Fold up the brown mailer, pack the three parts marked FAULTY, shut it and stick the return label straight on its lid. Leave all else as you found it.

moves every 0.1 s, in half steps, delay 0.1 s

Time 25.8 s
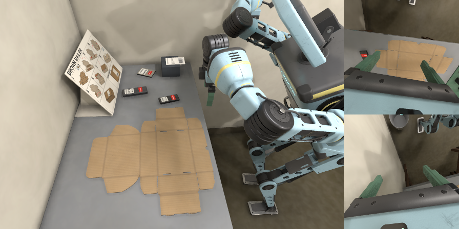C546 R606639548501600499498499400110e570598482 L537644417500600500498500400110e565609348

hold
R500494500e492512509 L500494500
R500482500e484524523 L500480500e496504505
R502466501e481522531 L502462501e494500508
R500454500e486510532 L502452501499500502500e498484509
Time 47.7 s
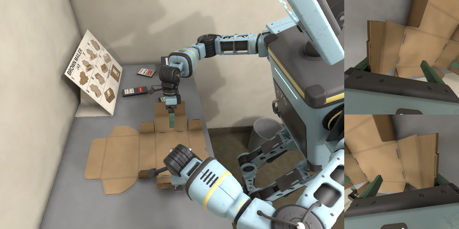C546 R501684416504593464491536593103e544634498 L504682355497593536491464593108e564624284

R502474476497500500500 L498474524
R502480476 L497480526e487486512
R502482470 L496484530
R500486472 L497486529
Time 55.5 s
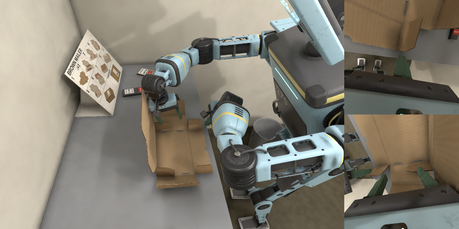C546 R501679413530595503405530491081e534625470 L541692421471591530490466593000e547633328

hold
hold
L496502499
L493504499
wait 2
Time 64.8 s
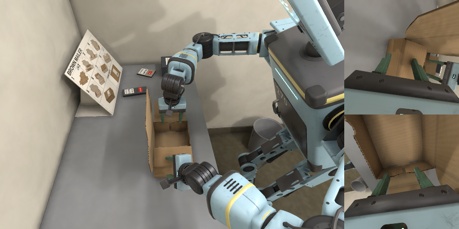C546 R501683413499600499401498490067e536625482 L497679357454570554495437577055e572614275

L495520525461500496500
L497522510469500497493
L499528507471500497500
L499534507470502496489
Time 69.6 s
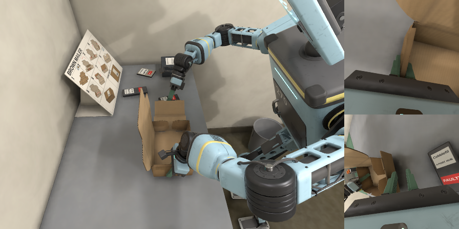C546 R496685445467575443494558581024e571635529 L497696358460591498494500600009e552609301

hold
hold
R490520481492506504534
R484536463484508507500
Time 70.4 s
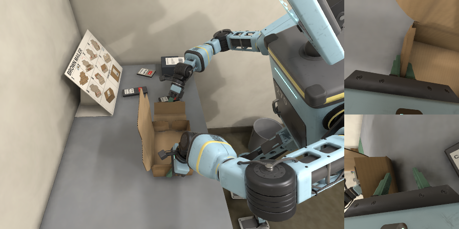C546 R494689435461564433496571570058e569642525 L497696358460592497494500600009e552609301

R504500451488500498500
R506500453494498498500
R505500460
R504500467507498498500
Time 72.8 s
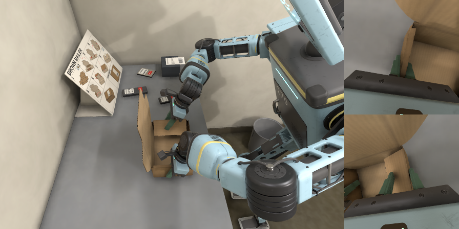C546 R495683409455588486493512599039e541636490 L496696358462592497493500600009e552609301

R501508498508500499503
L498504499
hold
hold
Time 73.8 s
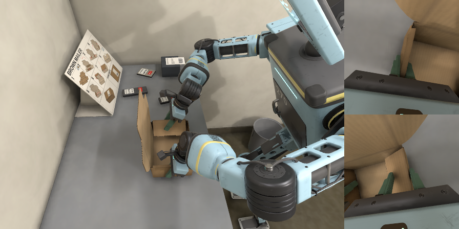C546 R494683409457589485493513599043e541637491 L496696358461592497493500600009e552609301

R495496503458498491500
R498498506460498495504
R500496503461500496500
R500496503466500497500
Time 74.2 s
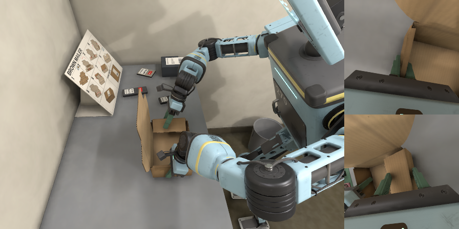C546 R494682409461582458494543590057e548641502 L496696358461592497493500600009e552609301

R499498502477500499500
R499500502487500500500e510500513
hold
hold
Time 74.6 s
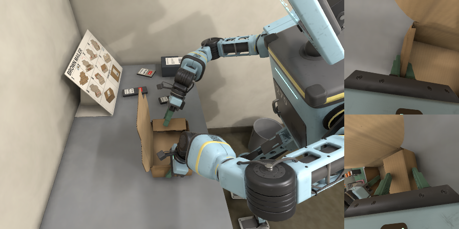C546 R494681410462577449494553584057e551642506 L496696358461592497493500600009e552609301

hold
R498508496510500501500
R498512490520500501495
R498516493524500502500
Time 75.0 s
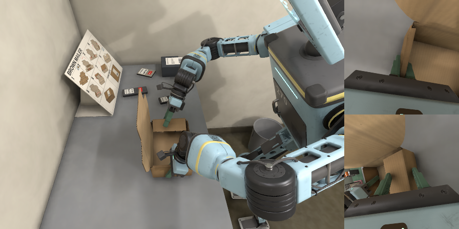C546 R493682409461580454493547588056e549642503 L496696358461592497493500600009e552609301

R498518499527500502490
R500522500530500502500
R501526498530500502490
R500530503530500502491
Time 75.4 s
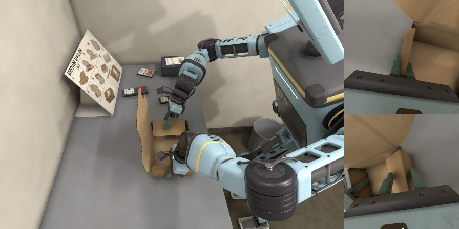C546 R493685409460587471493529595040e546640498 L496696358461592497493500600009e552609301

R502530501526500501500
R500520503516500500500
hold
R499504502
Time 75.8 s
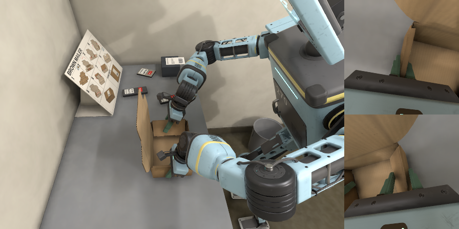C546 R493689410459590484492514599037e543639491 L496696358461592497493500600009e552609301

hold
hold
hold
R499508504517500501490
R499514507531500503490
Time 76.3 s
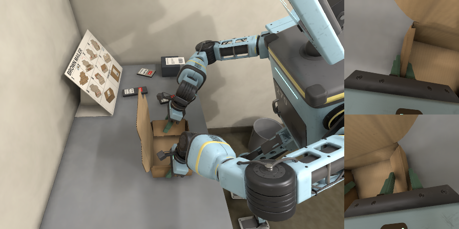C546 R493690410459590485493513599037e542639489 L496696358461592497493500600009e552609301

R498516506523500501486
R499520507508500499490
R499528507503500500490
R501534508503502500490e502506501
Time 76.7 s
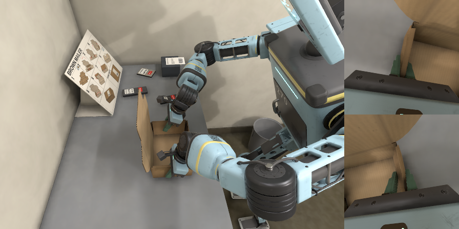C546 R493692412458591497492500600017e541639487 L496696358461592497493500600009e552609301

R500536503503502500492
R500534500501500498496
R501538498
R500538500
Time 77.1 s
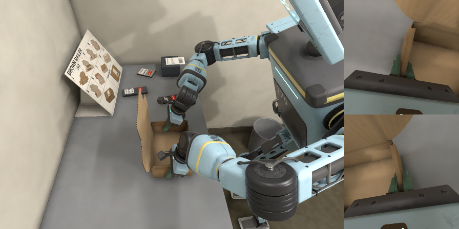C546 R493696413458591496491501600009e541640488 L496696358461592497493500600009e552609301

R500536497
R498540499504502501500
R498540499
hold
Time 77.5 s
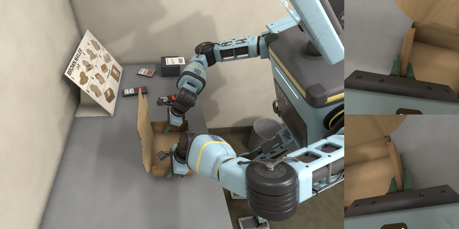C546 R493697413460592496492501600010e541640487 L496696358461592497493500600009e552609301

hold
hold
hold
hold
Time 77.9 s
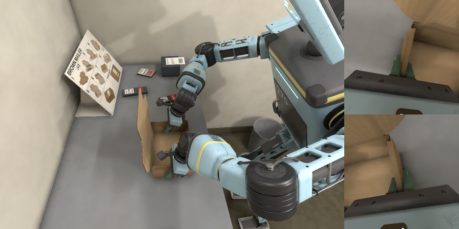C546 R494697413461592496492501600009e541640487 L496696358461592497493500600009e552609301

hold
hold
hold
hold
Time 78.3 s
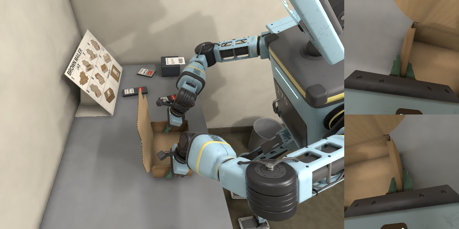C546 R494697413461592496492500600009e541640487 L496696358461592497493500600009e552609301

hold
hold
R494518498504502508540 L499506502499502502540
R494500498504502508540 L499502502499502502540
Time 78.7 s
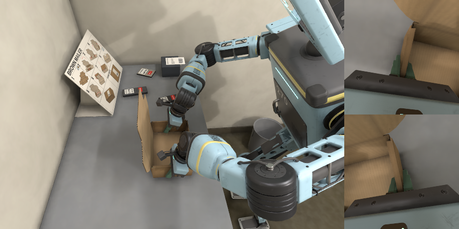C546 R494697413461592496492500600009e541640487 L496696358461592497493500600009e552609301

R495474496502502510540 L499480502500500503540
R495448496501502508529 L497452500500498503528
R497424497 L498426499e509452492
R502414501 L503416497500500500500
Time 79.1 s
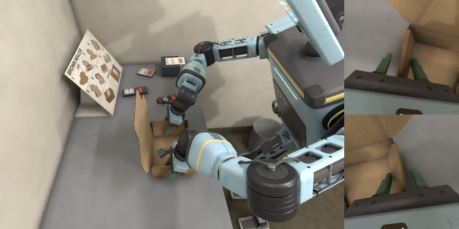C546 R493692412459591497492499600059e540638487 L496691358460592497493500600060e553606300

R504414514500502500500 L509416486500500497500
R512424529501502496500 L518428473500500494500
R522446552501500490500 L530448452501500493500
R529468571500500487500e511490530 L543468434501500490500e547478441
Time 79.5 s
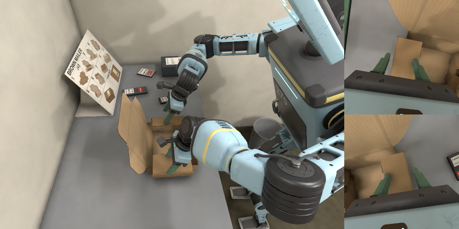C546 R495672417460592498493499600060e540628494 L498671354462592497493500600060e560594292

R533478582502500486500e529478571 L546480426501500490500e553484440
R536482585500498487500 L546482424502500488500
R533480585500500487500 L546482424500498487500
R532486577502500486500 L544486430499498489500
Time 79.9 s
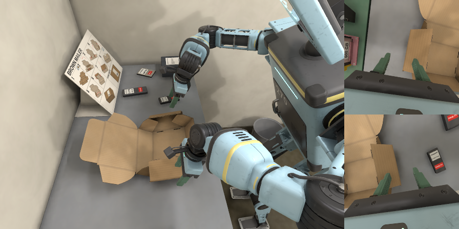C546 R502666435469595499492499600060e548624509 L508666337469595498493500600060e573592278

R520490548501500490500 L526492457
L507500485500500497500
R499502502 L498502499
hold
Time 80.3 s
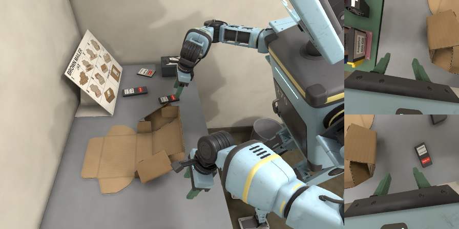C546 R506664443474597499492499600060e551623514 L513665329473596498492500600060e577592274

hold
hold
hold
L501502498
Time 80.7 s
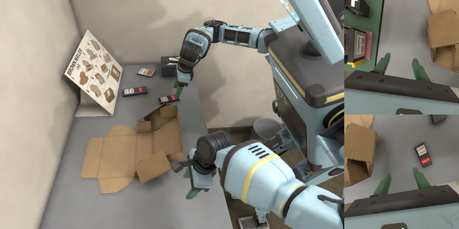C546 R506664443474597499492499600060e551623514 L513665329473596498492500600060e577592274

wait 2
L500500500
hold
B501498500
B505491498
B509484496
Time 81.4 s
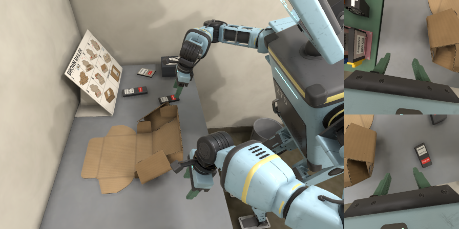C546 R505664444474597499492499600060e550623515 L513665330473596498493500600060e576593275

B510480496
B509482497
B505490498
hold
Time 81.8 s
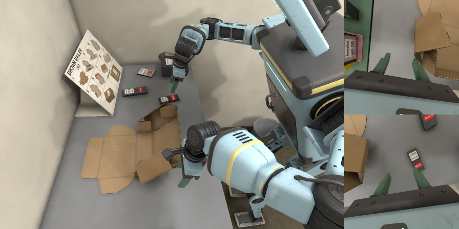C546 R501665454475597499493499600060e547623523 L507665340473596497494501600060e570592283

hold
hold
hold
hold
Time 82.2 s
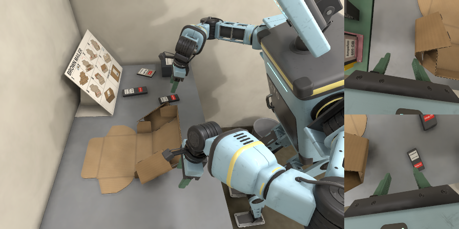C546 R501664453474597499493499600060e547623523 L507665338473596498494500600060e571593282

hold
hold
R478504542500506500540
R456510583500512500500
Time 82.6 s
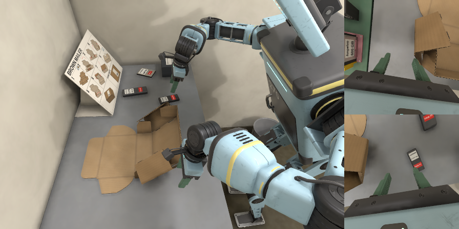C546 R499665456474597500495499600062e549623524 L507665338473596498494500600060e571593282

R448514600500514500500
R447512597500514500500
R447510597499514502500
R447510597499514502500
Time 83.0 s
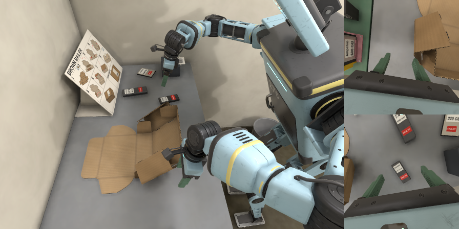C546 R489667475475597502505499600100e554623530 L507665339473596498494500600060e571593283

R449512598500514500500
R449512595500514500500
R449512595502514501500e502490504
R449510595502514501500e498492499
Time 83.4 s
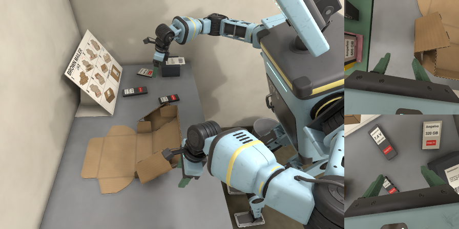C546 R476670499475597505517500599100e557622534 L507665339473596498494500600060e571593282

R449510595500514503500
R447512594499514502500
R447514594500514500500
R449516588502514501500
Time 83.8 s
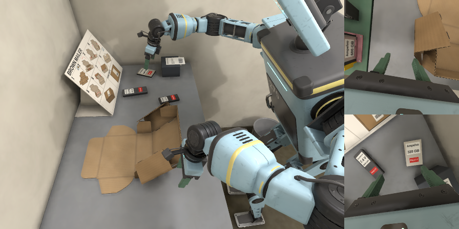C546 R464673521476597507527500596100e554622530 L507665339473596498494500600060e571592283

R461534569502510501500
R474550546502508501500
R485542527
R491524514
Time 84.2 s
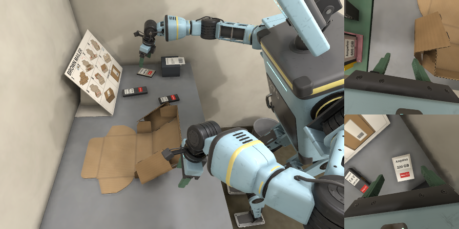C546 R458681532476597509533500594100e549624525 L507665339473596498494500600060e571592283

R495510503
hold
hold
hold
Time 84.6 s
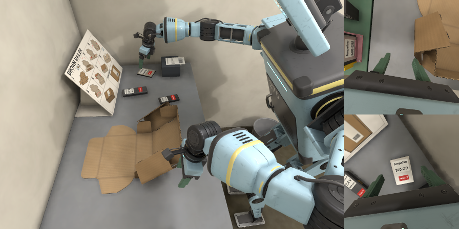C546 R457683533476597509533500594100e548625523 L507665339473596498494500600060e571592283

R502456494500500500510 L502492494498508499500
R506416484500498500500 L506482490498514499500
R514412459498494499500 L509478486498516499500
R524434431498490496500 L509482486498518496500
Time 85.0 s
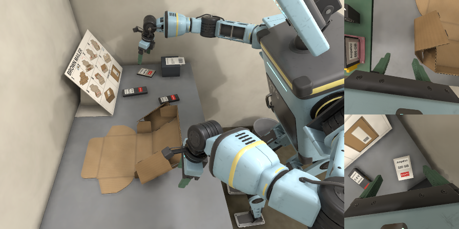C546 R459669528476597508531500595110e549620526 L508662337474596499502502600060e573592281

R530454415500488494500 L501484490498520496500
R532468406500486494500 L492488494497522497500
R533474405500484494500 L491492498497524497500
R534476403498484496500 L490494499497526495500
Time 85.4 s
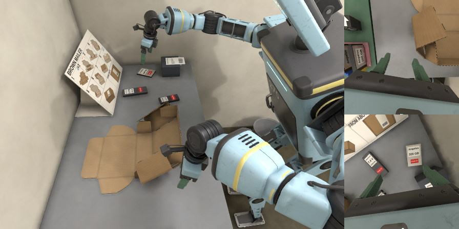C546 R466661509478597506521499598110e551618528 L508659335476597501519503598060e574592280

R534476401497484495500 L487494500497526495500
R534474401498484493500e486488486 L487494500497526497500
R534474401500484494500e481484482 L489496501497526497500
R534474403500484494500 L489496501497526495522
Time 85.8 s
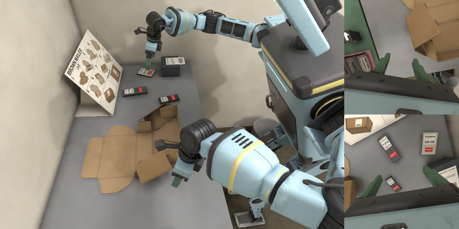C546 R474655487481598503509499600110e549616526 L505658335480598503539505592060e572592281

R534474403498484493500 L489496501497526495500e491496508
R533474402497484495500 L487494500497526497500e492490509
R533476402500486494500 L487496500497526497500e488496511
R533480402500488494500 L490496499495526496500
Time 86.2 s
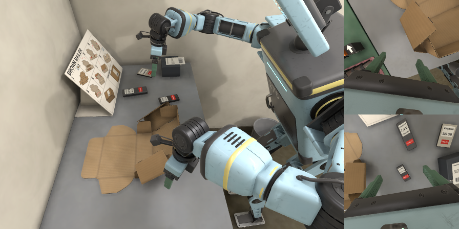C546 R480650469484599500498500600110e545615521 L503657335483598504554506584082e571591283

R527484400500492494500 L488494498495526496500
R525490398500494494500 L487494500498526496500
R524494397500496494500e469478437 L487494500498526496500
R521498397500500494500e470474430 L488496498495526496500
